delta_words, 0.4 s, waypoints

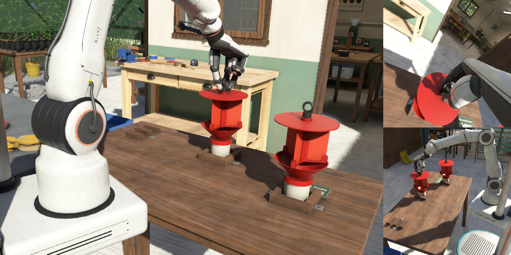R 122 249 1265, 3 100 4, 71 -5 70, 14, tips 21 48 176, 33 82 177, 9 85 178, -15 61 80, -31 60 72. Base. Camera 1392, 1 31 95, 100 -4 0

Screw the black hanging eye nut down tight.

R right 1 up 1 cw 28 tipright 1 close 14t503519494i499493498m499490496r500500500l501500500 B500500500
